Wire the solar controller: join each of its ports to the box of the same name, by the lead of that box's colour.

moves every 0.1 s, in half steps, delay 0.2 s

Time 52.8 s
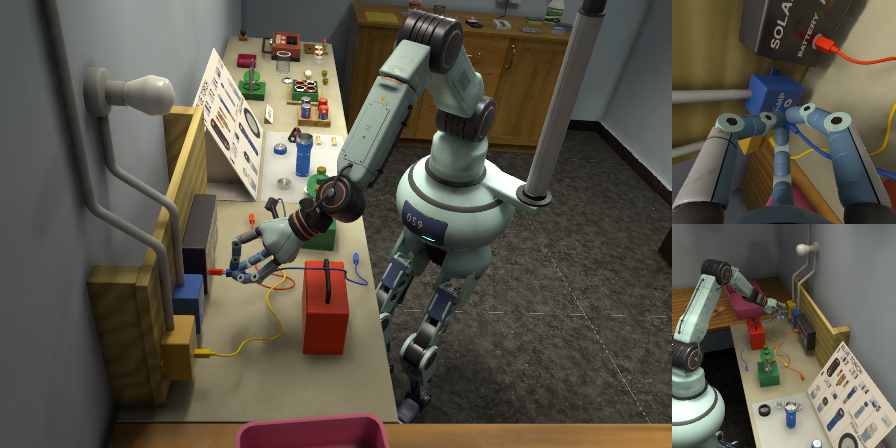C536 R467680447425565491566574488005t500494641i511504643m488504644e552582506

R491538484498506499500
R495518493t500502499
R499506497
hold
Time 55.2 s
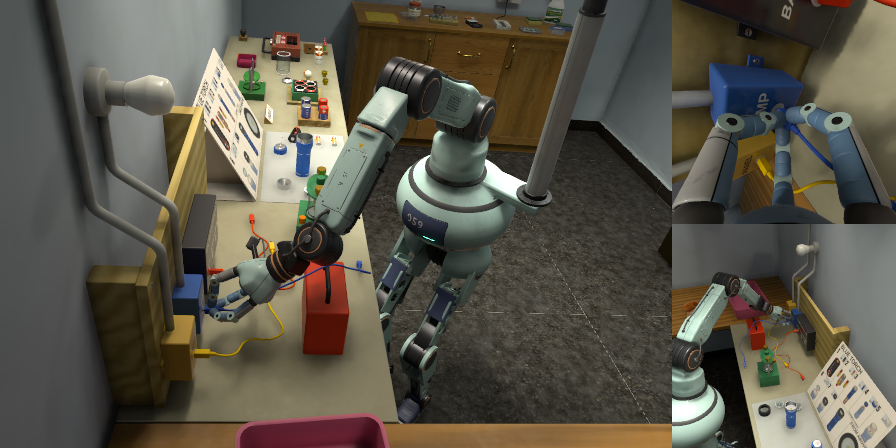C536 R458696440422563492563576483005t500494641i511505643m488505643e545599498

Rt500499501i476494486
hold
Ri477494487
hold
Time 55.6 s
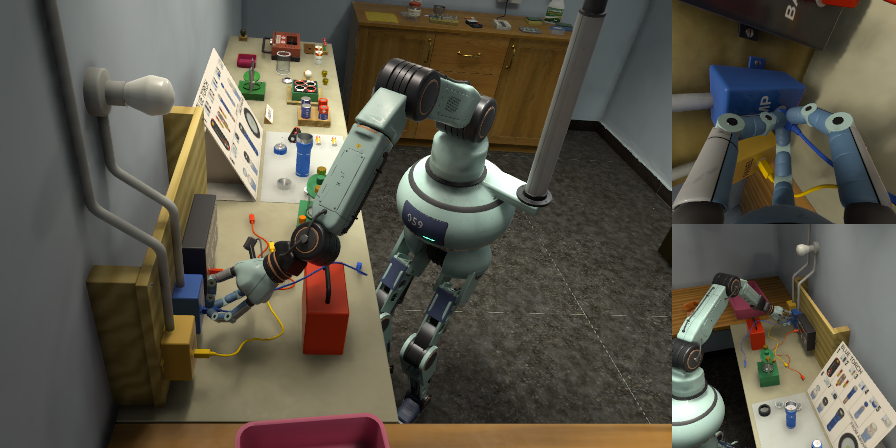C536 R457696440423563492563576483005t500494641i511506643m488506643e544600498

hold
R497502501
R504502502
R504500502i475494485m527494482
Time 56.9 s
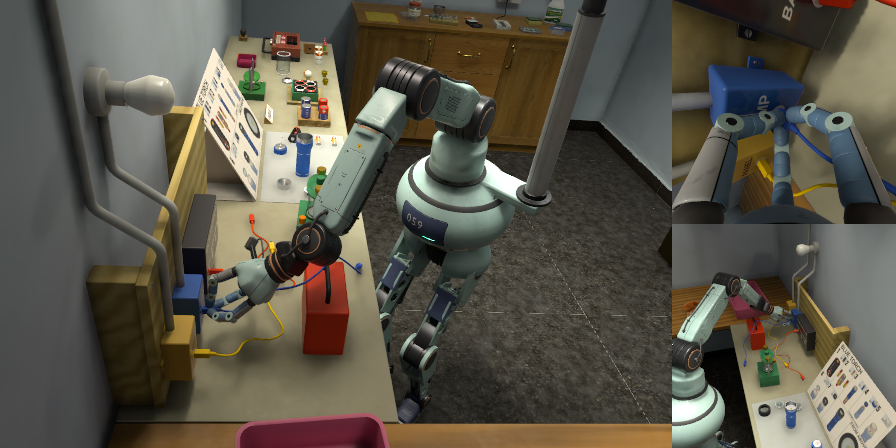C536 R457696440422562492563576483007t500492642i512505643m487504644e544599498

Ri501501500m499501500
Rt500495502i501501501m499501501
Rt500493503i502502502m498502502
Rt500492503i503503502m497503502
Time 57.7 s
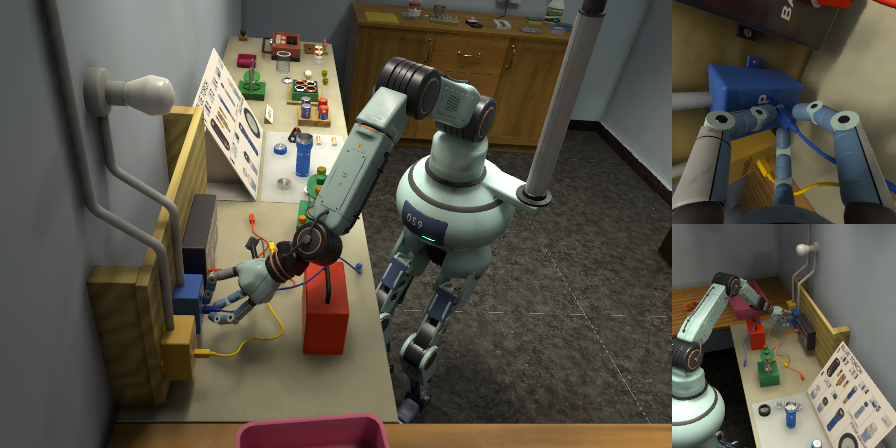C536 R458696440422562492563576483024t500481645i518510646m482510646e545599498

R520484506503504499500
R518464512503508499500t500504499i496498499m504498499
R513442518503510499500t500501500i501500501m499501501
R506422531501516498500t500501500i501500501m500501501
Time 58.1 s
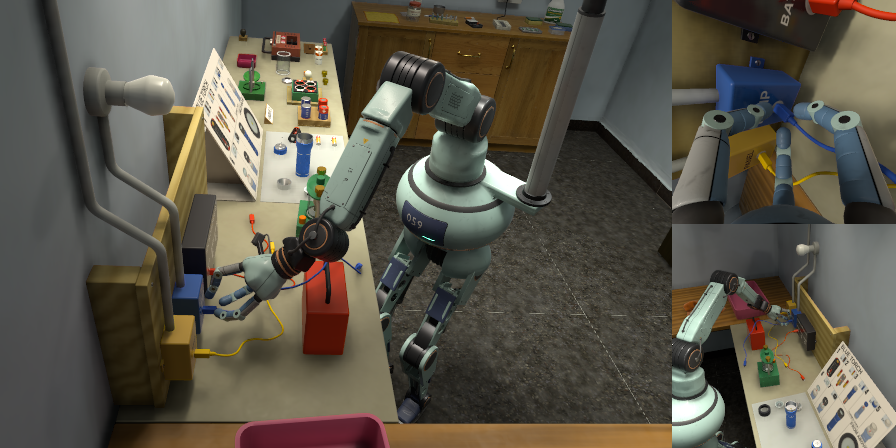C536 R461693442422563494563576483028t500477647i518510646m481510646e546596498

R507422542501524498500i502501501m499501501
R509442552501530498500
R512472558502534496500
R513496561503536495500
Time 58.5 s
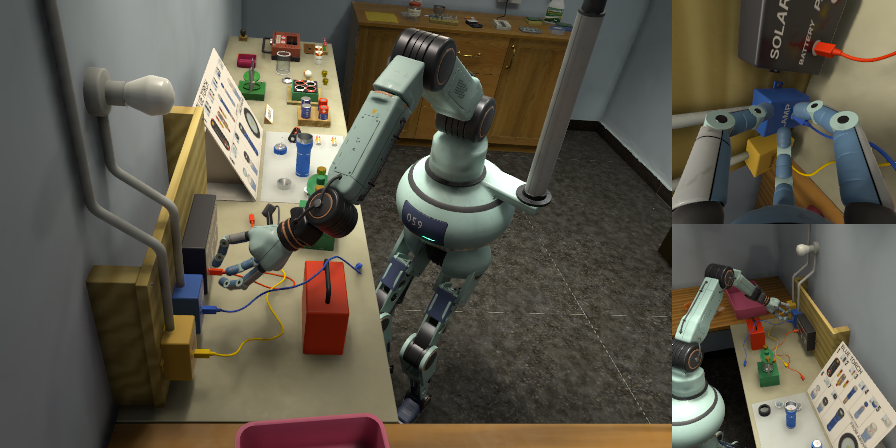C536 R463677449423564505561575474026t500479647i518510647m482511647e550586503

R516512560503538495500
R516522560505538496500
R516526560505538496500
R516530560503536495500
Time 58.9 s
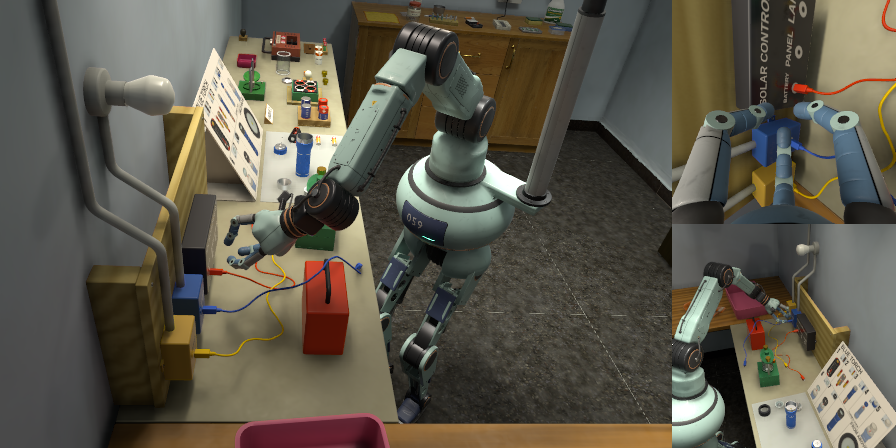C536 R466677463429566525554574460027t500479647i519510647m482511647e551584504

R517532561503536495500
R518534560503536495500
R517534557503536495500
R516536559503536495500
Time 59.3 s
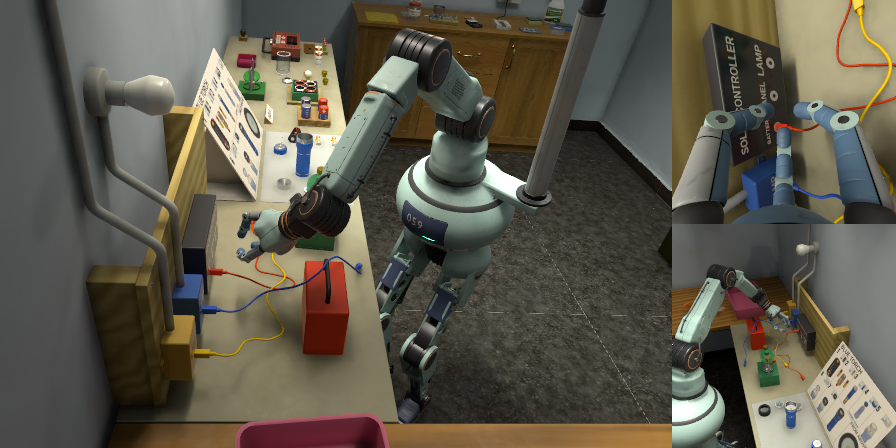C536 R470684477441568544545573448027t500479647i519510647m482511647e548587504

R516538559503538495500
R517538557503536495500
R518542555504536493500
R518544551504536493500
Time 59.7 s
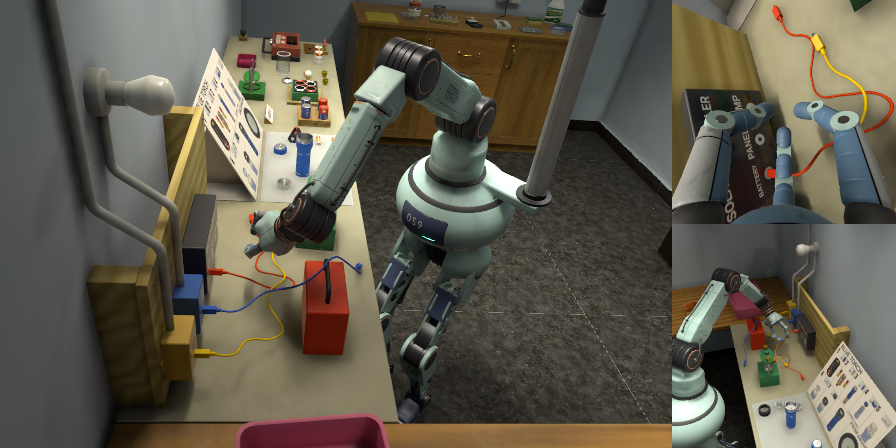C536 R475692490458569559531572438027t500479647i519510647m482511647e544592503

R519548549503536495500
R519546542503532495500
R517542536503528495500
R513532527502520496500
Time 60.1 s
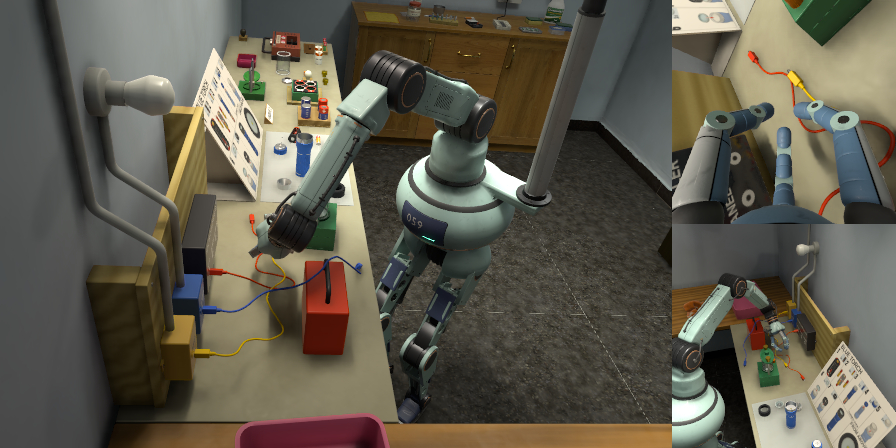C536 R479701500476569568519572434027t500479647i519510647m482511647e538599504

R508524518501514498500
R504510509501508498500
hold
R500500500500500500500
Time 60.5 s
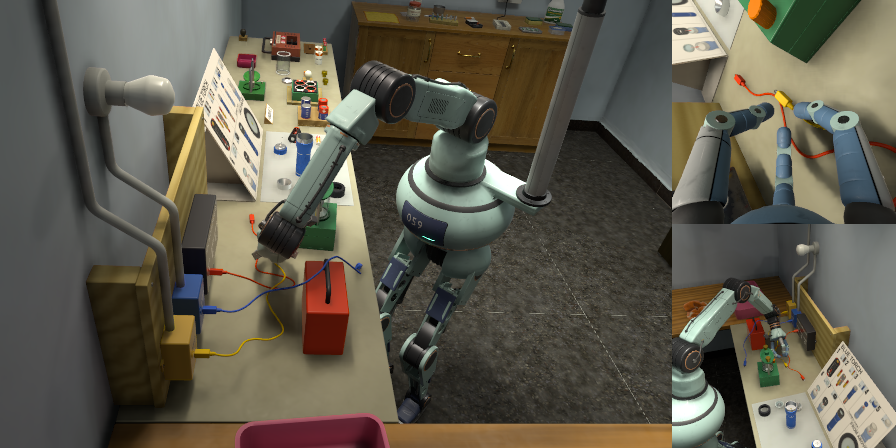C536 R482708507490568572510573432027t500479647i519510647m482511647e534605504

hold
R500502500
R500508504
R499514511
R499520515
R499520515499500502500
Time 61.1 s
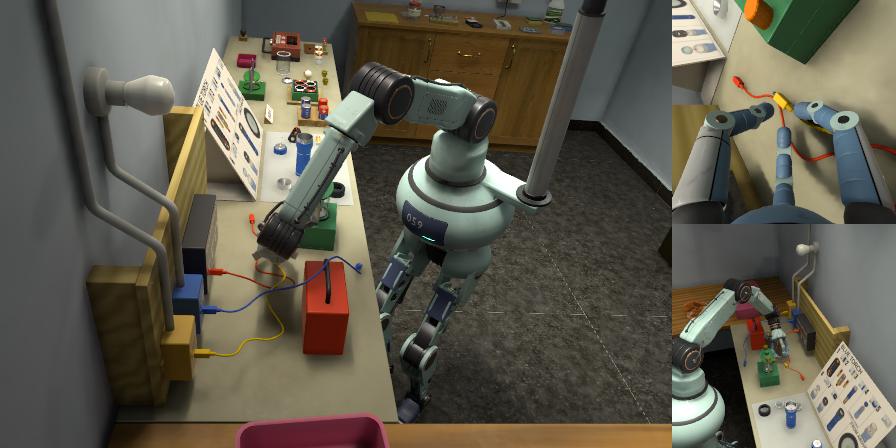C536 R482709507490568572510573432027t500479647i519510647m482511647e533606504

R498520517
R497516519
R496510520
R494504520
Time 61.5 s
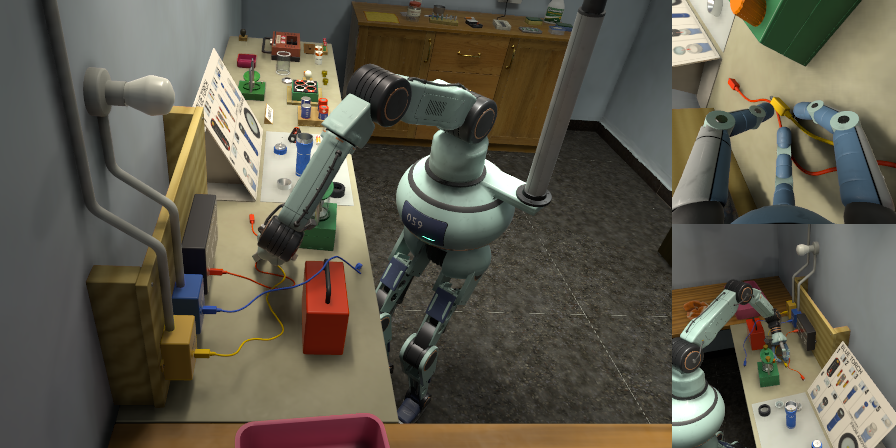C536 R482713510490568572509573432027t500479647i519510647m482511647e532607505

R494502515
R496500512
R499502506
R499504502t500501500i499500500m501499500
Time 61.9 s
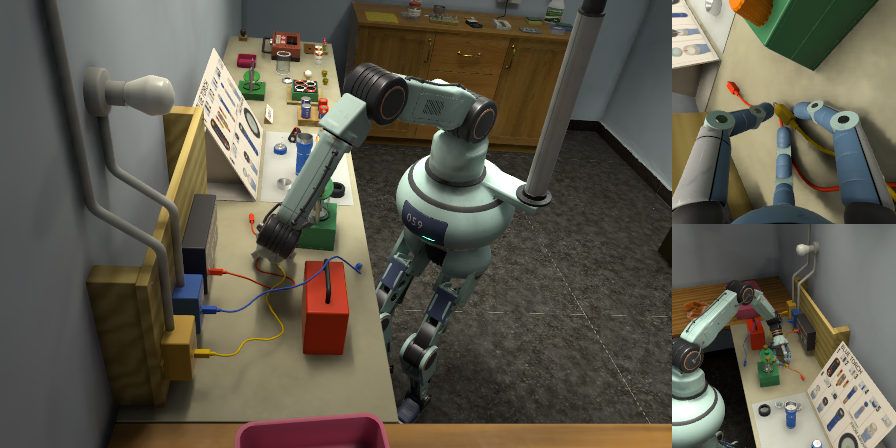C536 R481715514490568572509573432027t500479647i519510647m482511647e530607507

R500506500t500504499i494497498m505497498
R500506500t500508497i490495496m510495496
R499506502t500512495i485492493m515493493
R499504502t500513494i484491491m516492491
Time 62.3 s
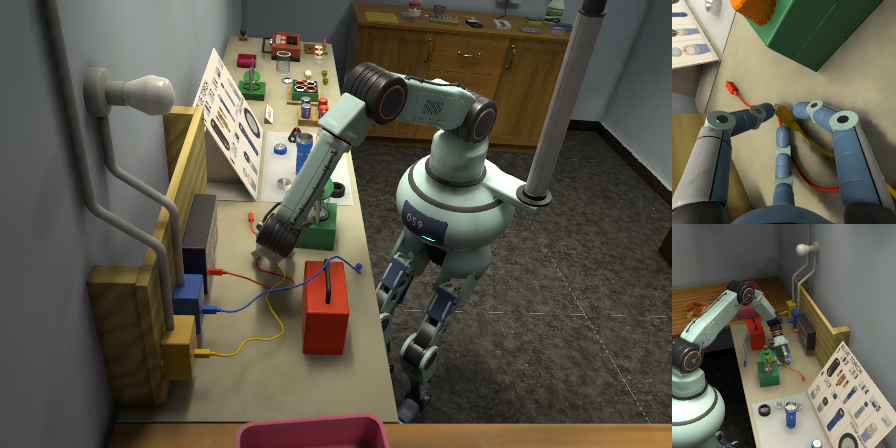C536 R480715515490568572509573432023t500480646i517509646m483509646e530607507

Rt500508496i486494492m514494492
Rt500506498i485495492m515495492
Ri485495492
R500502500
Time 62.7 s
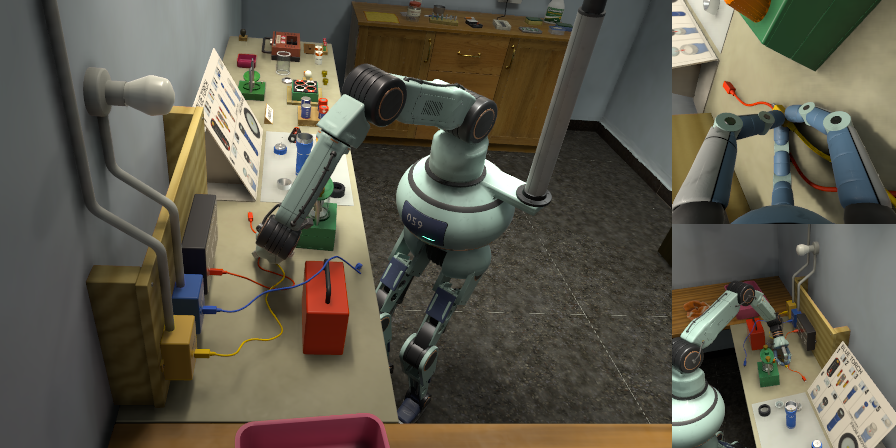C536 R480716515490568572509573432006t500492642i512503644m488503644e530608507

R500500500t500505498i484494492m516494492
R500498500
R500494500
R500486500t500506497m517494491
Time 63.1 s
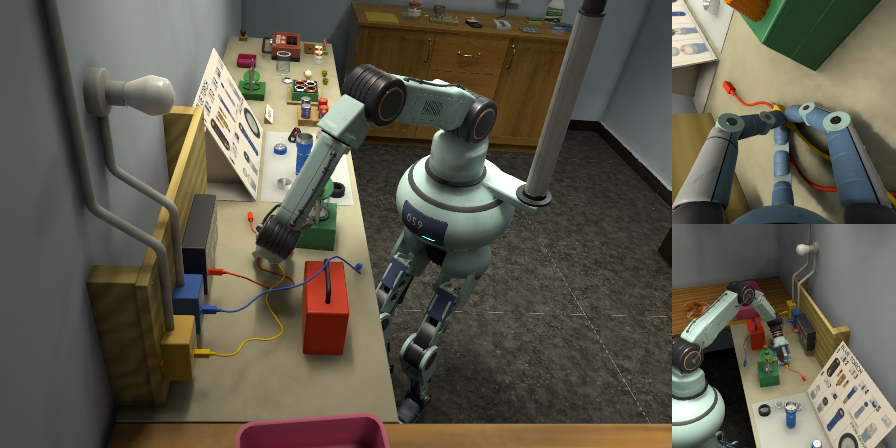C536 R480716515490568572509573432005t500493642i512503644m488503644e530608507

R502478501
R500474500
R500474500i483494491
R500480500
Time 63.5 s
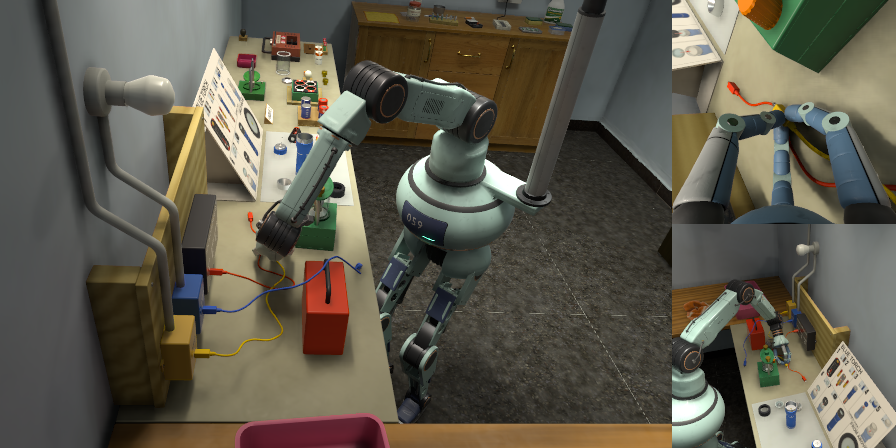C536 R480713515490568572509573432005t500493642i512503645m488503645e531605507

hold
hold
R500500500t500505497
Ri483494490
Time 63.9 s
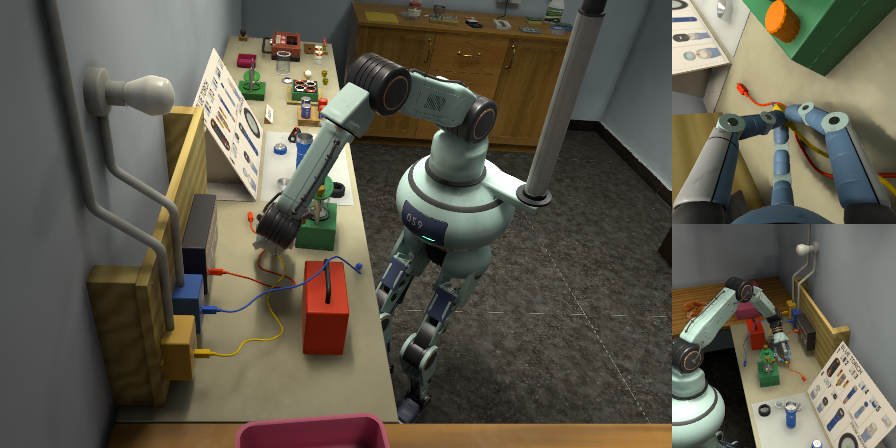C536 R480709515490568572509573432005t500493642i512503645m488503645e531602508

R500498500t500507496i481493488m520493488
R501486498501492503500t500509495i479491486m522492486
R501474498501484503500i478491486
R498468492500476504500
R494468486499470506500m522491486
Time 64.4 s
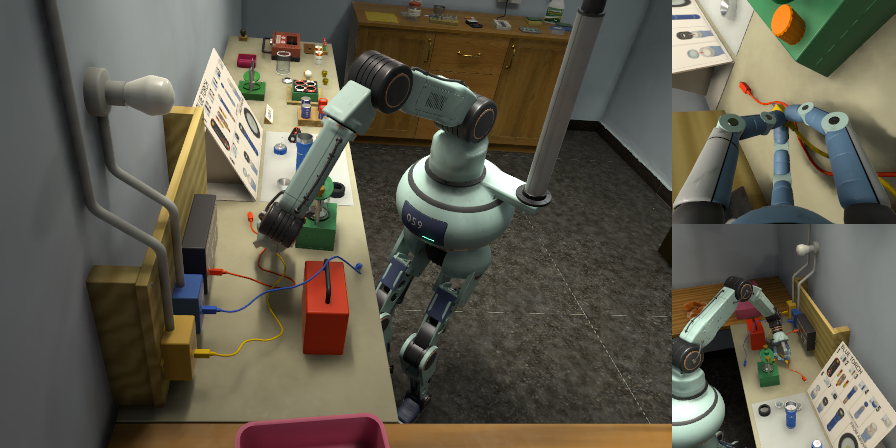C536 R480707515486568572511573433004t500494642i512503645m489503645e532601508

R491472479499466506500
R487478477501464507500
R486486475499464506500
R485490472498464508500
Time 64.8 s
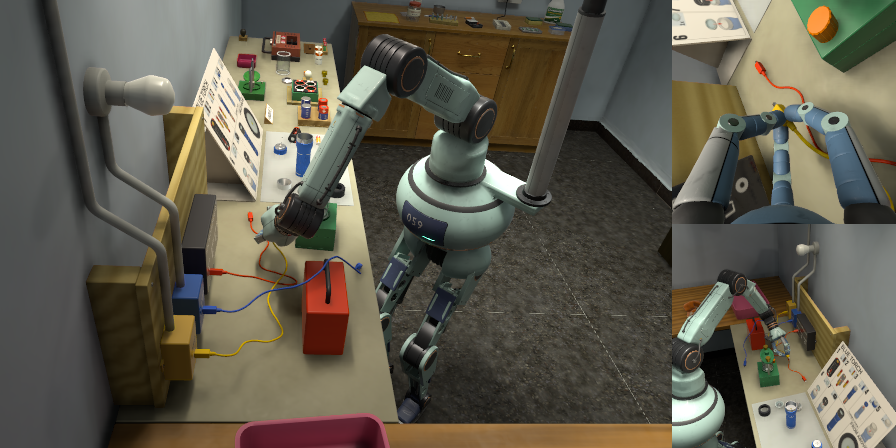C536 R479701512470568567521574436004t500494642i511503645m488502645e538593509

R485492469496462507500
R485494469497464505500
R484496471499464506500
R482498470498462508500m522492486
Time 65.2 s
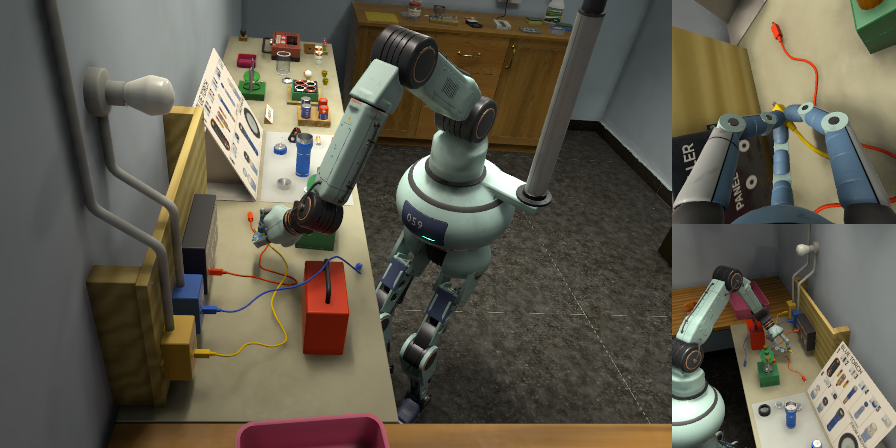C536 R474699505447566554536574444004t500494642i511503645m488502645e542588508

R485498474496464507500
R485496474495464504500
R484494475495464504500
R485492476495464504500
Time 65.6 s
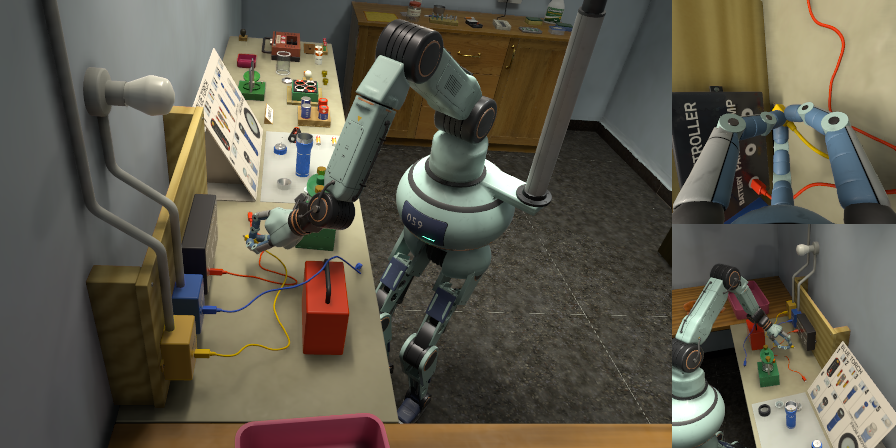C536 R470698498432564536546576454004t500494642i511503645m488502645e544585509

R485492476495464504500
R484490478494462503500
R484488478494462503500
R486488479495464502500
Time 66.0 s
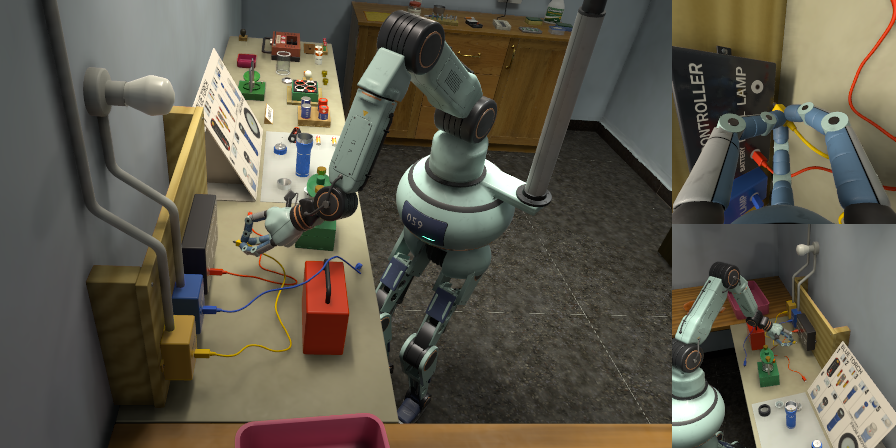C536 R467696492423562514555576465004t500494642i511503645m488502645e544581512

R487488482495466502500i478492486
R488490484496470503500i478492485
R493492487497478501500
R494494490497484501500
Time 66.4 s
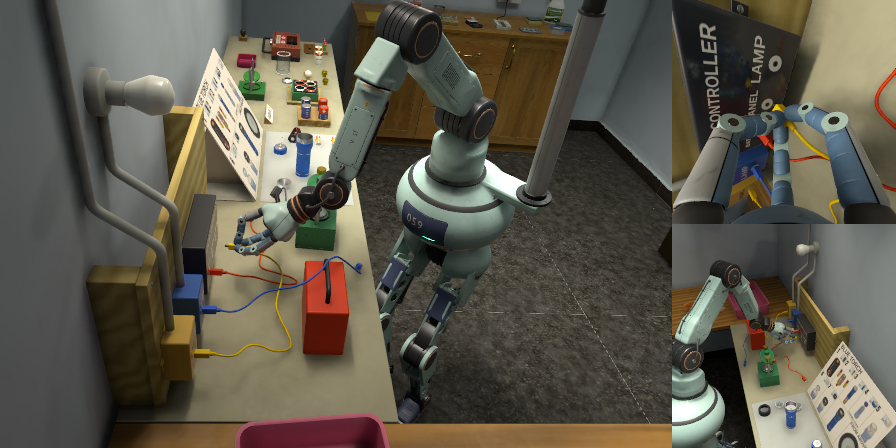C536 R464694487421561492561576478004t500494642i511503645m488502645e543578517

R497496494
hold
hold
hold
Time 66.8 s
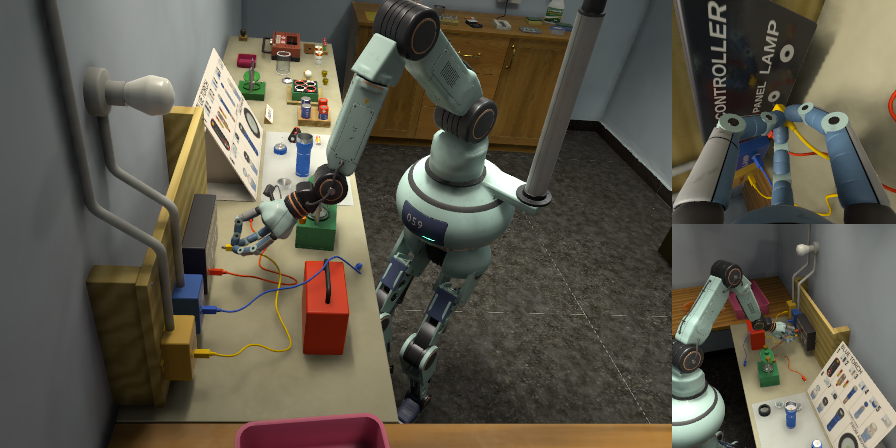C536 R463693485422560483563576483004t500494642i511503644m488502645e542577520

R489506499497496501500
R480512499496494503500
R480514499
R487512495
R491508495
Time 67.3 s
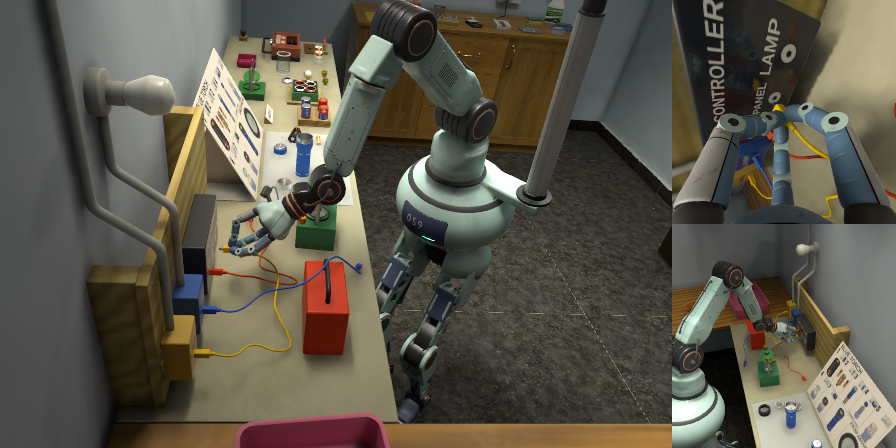C536 R461694485422560481562576483004t500494642i511503644m488502645e541579520

R494504499i478493486
R496502500
R496502500
R492502498m523492485
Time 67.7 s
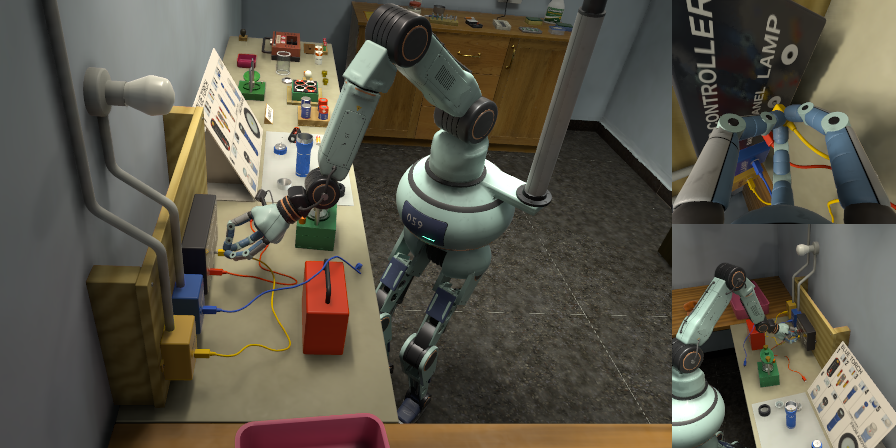C536 R459696484422559480562576483004t500494642i511503644m488502645e539581519

R489502499
R487502500
R485502499
R483500498i477492485
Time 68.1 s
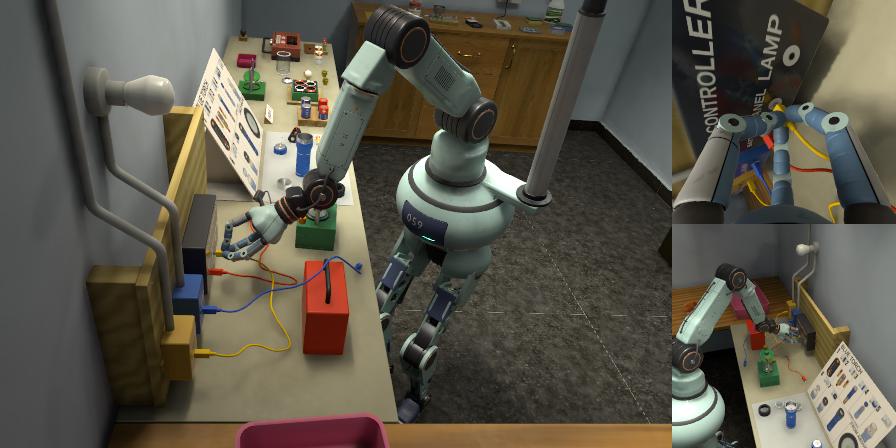C536 R457696484422559480562576483004t500494642i511503644m489503645e538582519

R483500498t500507496
R485502499
hold
hold
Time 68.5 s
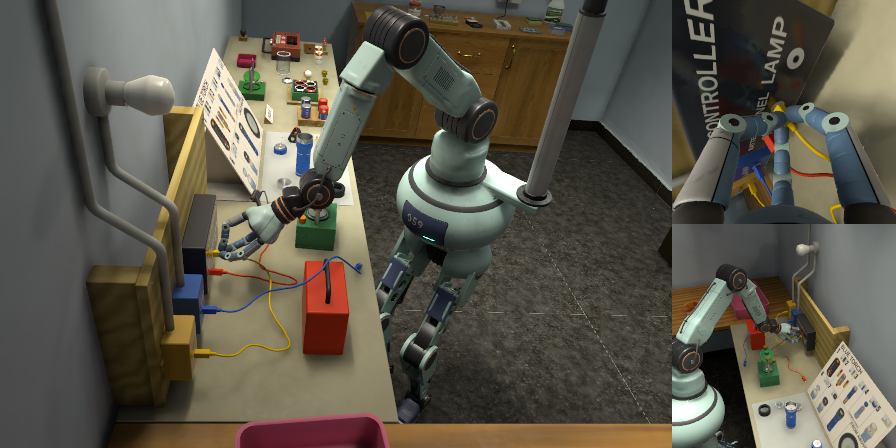C536 R456696484422560480562576483003t500495642i511504645m489503645e537582519

R500500500
R506500501
R506500501
hold
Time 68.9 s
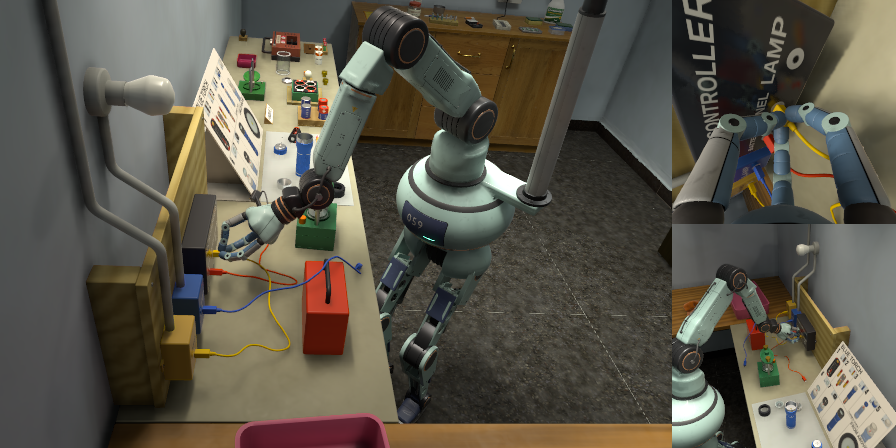C536 R456696484422559480562576483004t500494642i511503645m488503645e537582519

hold
R500500500
hold
hold
Rm524493485
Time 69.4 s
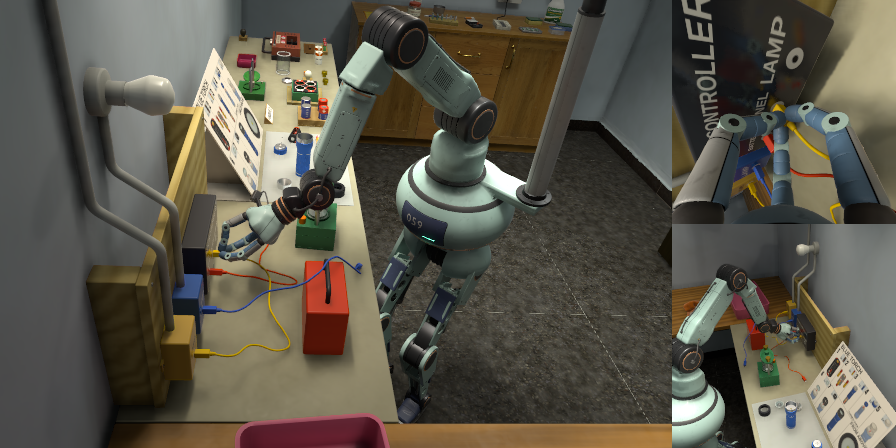C536 R456696484422559480562576483004t500494642i511503645m488503645e538582519

Rt500504498i485495492m515495492
Rt500501500i497499499m503499499
Rt500498500i501501500m499501500
Rt500496500i503502500m497502500
R500500500t500493501i505504500m496504500
Rt500490503i505506501m495506501
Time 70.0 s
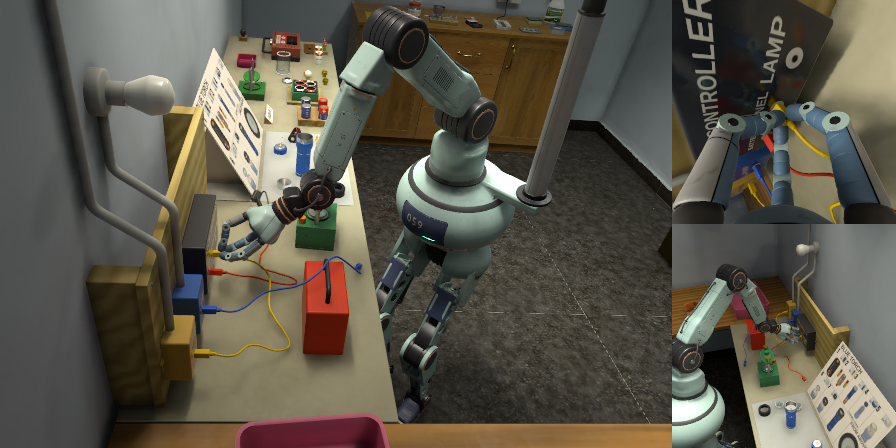C536 R456696484422559480562576483008t500492643i513504645m486503645e538582519

Rt500491503
Rt500494502
Rt500496501m499502500
R504498500
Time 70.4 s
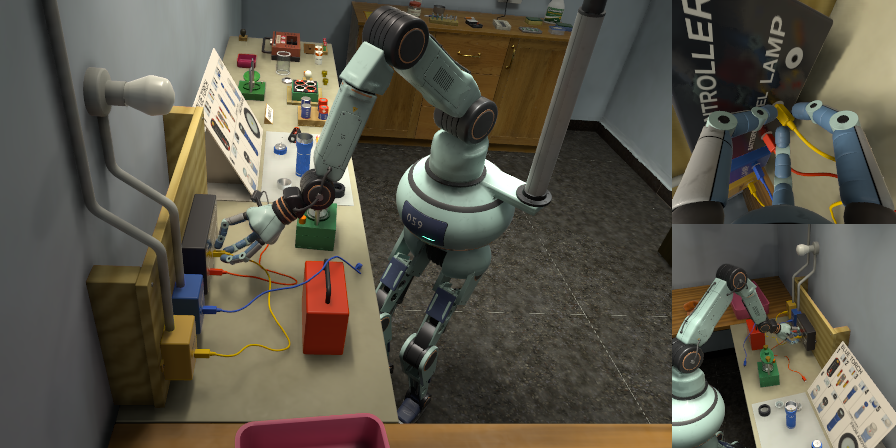C536 R456696484422559480562576483023t500482645i518509646m482509646e538582519

R506498501
R508496502
R510494503
R516488504498506499500i500501501m500500501
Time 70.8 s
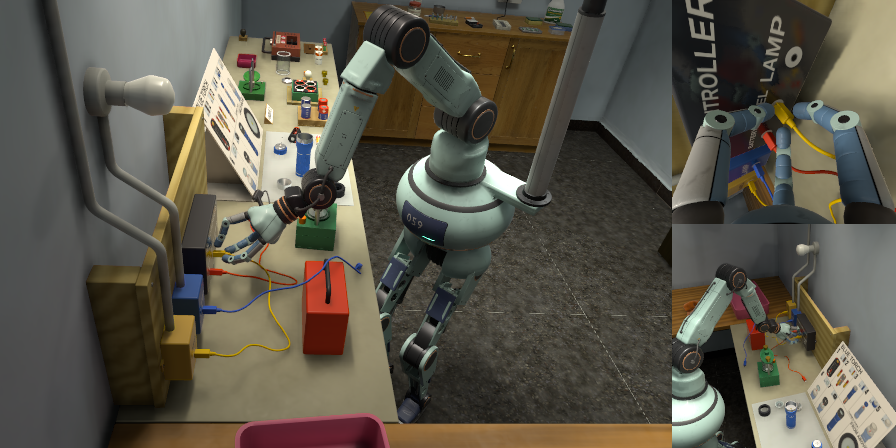C536 R457696484422559480562576483026t500479646i518510646m481510646e538582519

R522484505495512497500
R531478505492516494500
R541476508490522493500
R549478510488528493500
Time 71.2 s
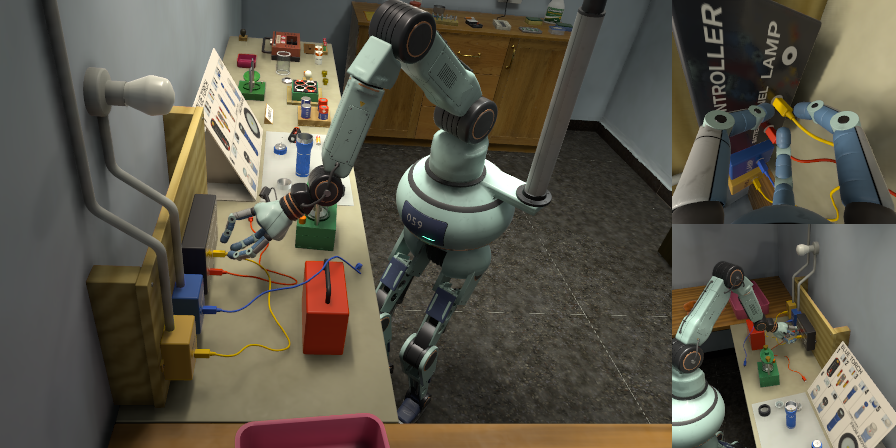C536 R461693485422560483562575477027t500479646i519511647m481510647e541579520

R554484509487532491500
R554490509487534491500
R553496508487534491500
R553500508487534491500
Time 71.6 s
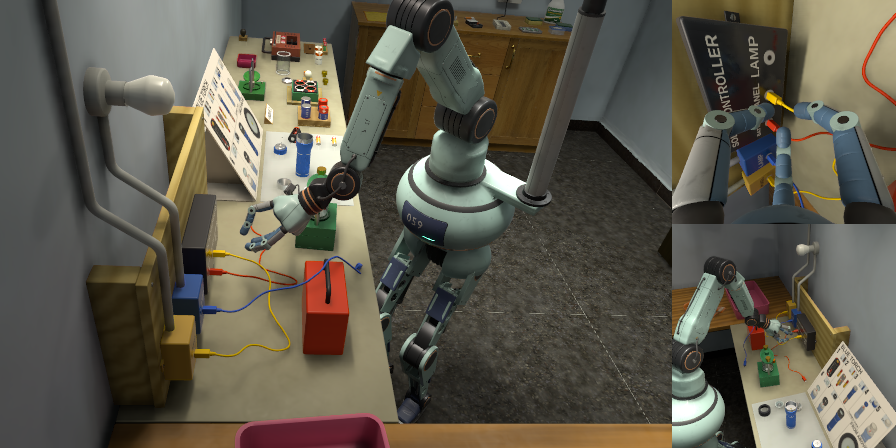C536 R472689487423564494560568457027t500479646i518511647m481510647e548573519

R553502508487534491500
R552504509488534489500
R550504513488534489500
R552504514487534491500
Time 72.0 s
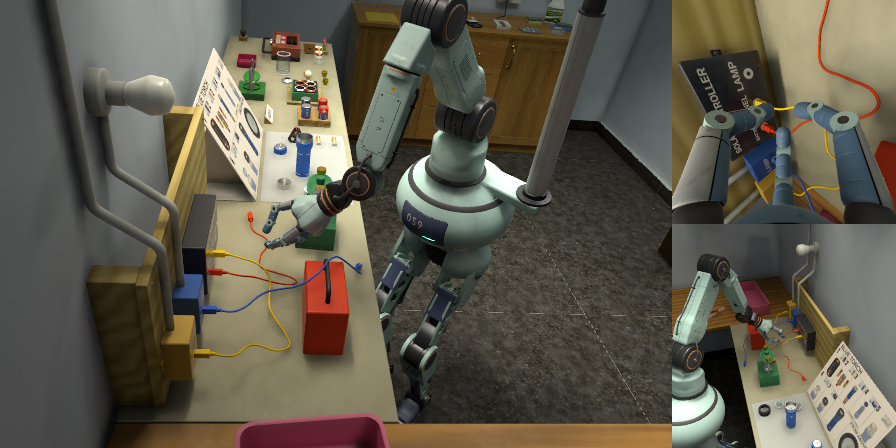C536 R484689490428569506551559437027t500479646i518511647m481510647e554570518

R553504515490534490500
R553506515490534490500
R552506514488534489500
R553504515488534489500
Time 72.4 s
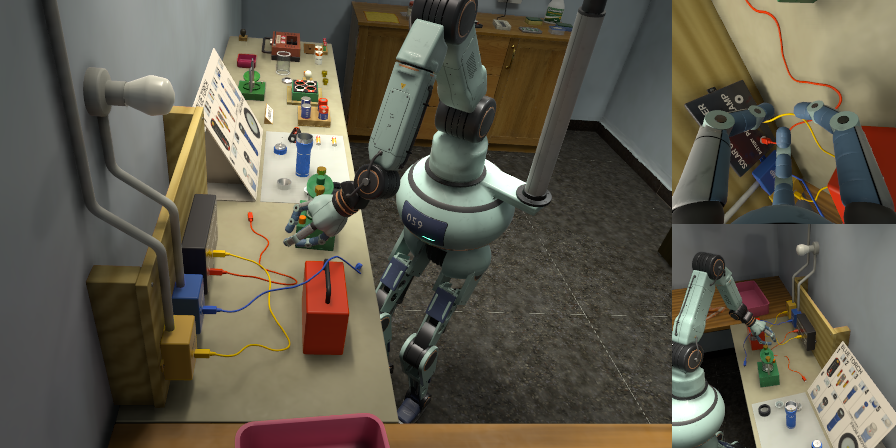C536 R494690493435574515538550422027t500479646i518511647m481510647e559567517

R554504513490534490500
R554506513490534490500
R554506513490534490500
R553506510490534488500
